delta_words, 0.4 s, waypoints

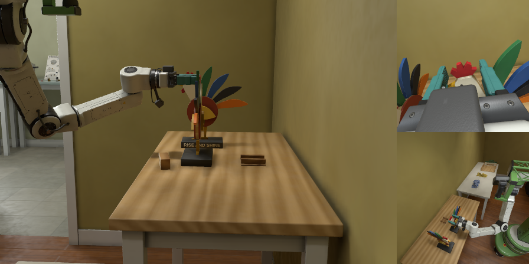R -6 105 1484, 100 0 -6, -6 1 -100, 62. Base. Camera 1175, 0 19 98, 100 0 0

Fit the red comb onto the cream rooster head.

R left 58 up 4 away 3 B500500500
